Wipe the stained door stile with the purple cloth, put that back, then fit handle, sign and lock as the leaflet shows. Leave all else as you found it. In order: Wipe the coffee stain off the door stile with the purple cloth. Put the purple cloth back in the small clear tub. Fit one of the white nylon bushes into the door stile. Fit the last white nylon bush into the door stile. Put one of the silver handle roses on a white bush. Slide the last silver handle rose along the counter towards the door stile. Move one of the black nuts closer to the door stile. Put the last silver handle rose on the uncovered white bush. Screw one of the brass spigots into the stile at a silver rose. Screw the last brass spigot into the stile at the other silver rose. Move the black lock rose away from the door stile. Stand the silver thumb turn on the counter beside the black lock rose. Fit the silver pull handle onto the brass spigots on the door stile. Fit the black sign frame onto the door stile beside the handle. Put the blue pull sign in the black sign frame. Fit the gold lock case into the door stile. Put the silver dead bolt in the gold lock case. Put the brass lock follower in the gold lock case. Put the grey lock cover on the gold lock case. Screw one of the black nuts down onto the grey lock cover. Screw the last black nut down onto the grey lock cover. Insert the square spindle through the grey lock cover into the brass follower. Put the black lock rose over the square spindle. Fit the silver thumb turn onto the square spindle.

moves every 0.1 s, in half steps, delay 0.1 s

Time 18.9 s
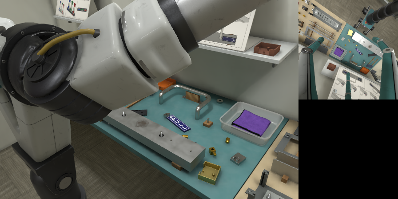C531 R550520402500600500425500567175t500404700i583548700m417548700e554489323

R497468499e503466494
R497476499e502478495
hold
hold
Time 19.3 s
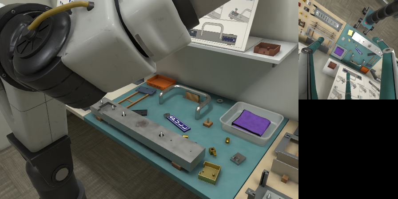C531 R550515402500600500425500567175t500404700i583548700m417548700e555482323

hold
hold
B500502500
B501509500
B502521500
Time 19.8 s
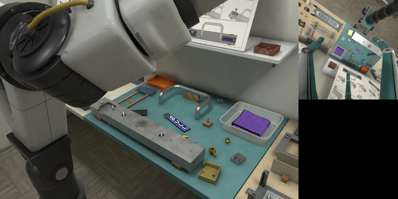C531 R550515402500600500425500567175t500404700i583548700m417548700e554482323

B503534500
R483494514497500499500 B504546500
B505555500
B505561500
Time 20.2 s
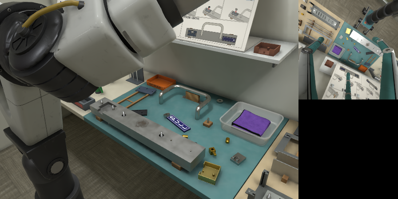C531 R543515410500600501425499567175t500404700i583548700m417548700e545481334

B505564500
R500498496 B506565500
B506563500
B505559500
